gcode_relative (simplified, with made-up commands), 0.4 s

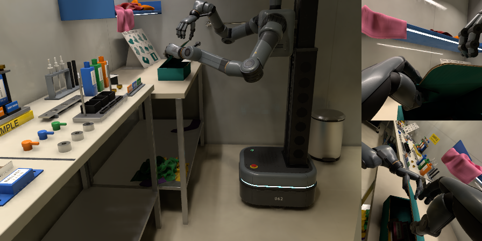R 554 -19 1037, 18 14 -98, 53 82 21, 52, tips 17 12 123, 27 81 124, 6 81 125, -16 81 121. L 631 81 951, 34 -81 -47, -82 -1 -57, 1, tips 14 -32 123, 24 -47 123, 6 -52 124, -13 -55 121. Base. Camera 264 1885 1187, 17 -93 -33, -98 -16 -5

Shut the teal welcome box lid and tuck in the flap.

T1 G91 G1 X-21.2 Y54.2 Z-27.5 A-8.9 B-3.0 C12.8 S51.9
T2 G91 G1 X0.0 Y0.0 Z0.0 A0.0 B0.0 C0.0 S0.0
